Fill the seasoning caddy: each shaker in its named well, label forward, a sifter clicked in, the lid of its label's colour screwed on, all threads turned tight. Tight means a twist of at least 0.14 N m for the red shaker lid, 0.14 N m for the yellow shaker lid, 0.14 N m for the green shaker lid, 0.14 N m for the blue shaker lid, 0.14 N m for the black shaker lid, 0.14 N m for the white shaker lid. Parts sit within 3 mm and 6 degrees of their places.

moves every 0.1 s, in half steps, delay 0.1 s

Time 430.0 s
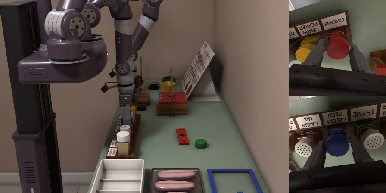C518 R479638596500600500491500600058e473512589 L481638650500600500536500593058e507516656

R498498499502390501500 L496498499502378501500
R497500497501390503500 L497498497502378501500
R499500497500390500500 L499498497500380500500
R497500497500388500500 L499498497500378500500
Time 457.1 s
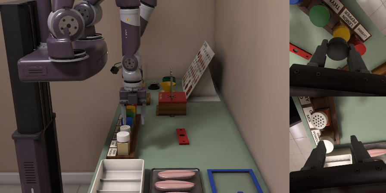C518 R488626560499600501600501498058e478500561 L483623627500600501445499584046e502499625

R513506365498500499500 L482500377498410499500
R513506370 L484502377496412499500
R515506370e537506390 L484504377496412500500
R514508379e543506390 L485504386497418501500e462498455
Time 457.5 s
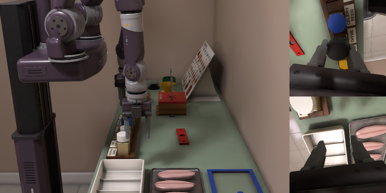C518 R492627531500600502600500498058e479501537 L480623601501600501406501535046e488497597

R512508395498500499500e536504437 L485504402498426499500e449502443
R506508421 L489504425499444497500
R502506447 L490504449498462499500
R501502470 L495502474497480501500
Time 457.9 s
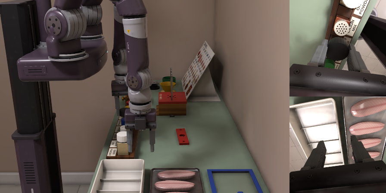C518 R494628511500600501600500498058e483503519 L478624582501600500401501489046e477497584

Re533496470 L498500493500492500500
Re535494477
Re529496481
Re524496484
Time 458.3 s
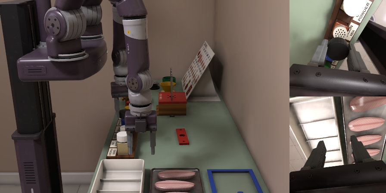C518 R494629508500600501600500498058e483503515 L478624580500600500401500483046e476498582

Re524496484
Re524496484
Re524496484
R498498506 L498498506
R500498506
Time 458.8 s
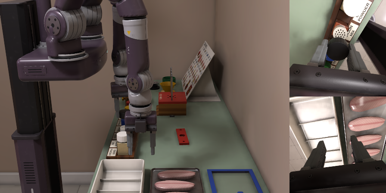C518 R494629508500600501600500498058e483503515 L478625580500600500401500483046e476498582

Re522496487 L498500506
Re523496485 L499500504
Re515496489
R497498501
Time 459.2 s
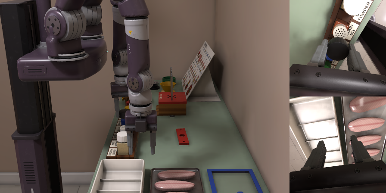C518 R495629509500600501600500498058e485503515 L478625581500600500401500483046e476498583

hold
hold
L497504492
L496514477
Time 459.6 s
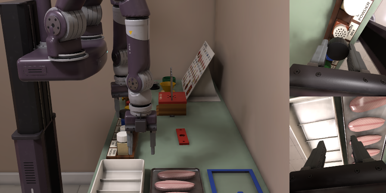C518 R494629509500600500600500498058e486503514 L478625581500600500401500483046e476498583

R499498502 L497524475
L498528482
L498528493
L498524499
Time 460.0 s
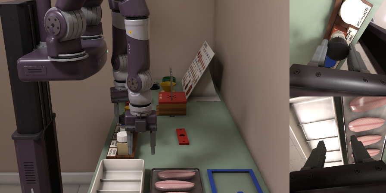C518 R494629509500600501600500498058e486503515 L477629576500600501401500483046e475503579

L499520502
L499516502
L497510501
hold
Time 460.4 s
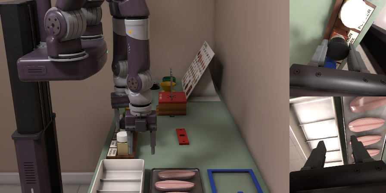C518 R494629509500600501600500498058e485503515 L478634576500600500401500483046e476507578

hold
L499504504500500500507
L499510502
L499510502
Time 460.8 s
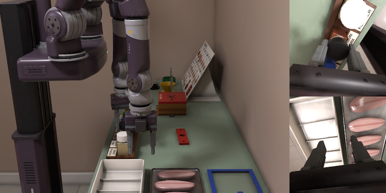C518 R494629509500600501600500498058e485503515 L477635576500600500401500483046e476508578

L499508502498504499500
L497504503498528499500
L497500503500556500500
L497500501500584500500
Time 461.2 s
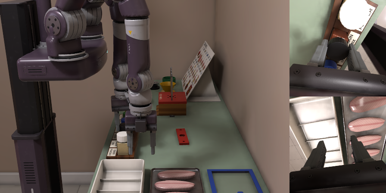C518 R494629509500600501600500498058e485503515 L478637576500600500400500491046e476510577

L497500501499604502500
L499500504499612502500
L499500504499616502500
L499500504500616500500
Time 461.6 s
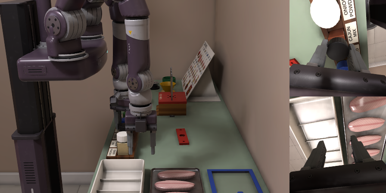C518 R495629509500600501600500498058e485503515 L477637576501600500418501557046e476510577

L497500503502614501500
L499500504502614501500
L499500504502614501500
L499500504500616500500
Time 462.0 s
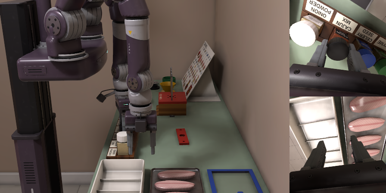C518 R494629509500600501600500498058e485503515 L477637576500600500487500599046e476510578

L499500504500616500500
L499500502500614500500
L499500502502614501500
L499500502500616500500
